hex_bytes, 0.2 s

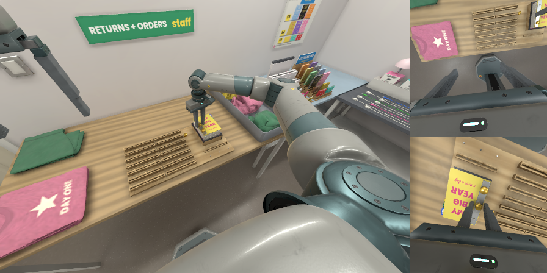R -30 544 578, 0 100 -1, -80 0 -60, 30. L -325 184 209, 0 100 0, 89 0 46, 128. Base. Camera 1463, 0 75 66, 100 0 0

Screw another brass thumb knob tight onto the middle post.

8007FF8047FE8029BEDAE800800800800800800000800800800
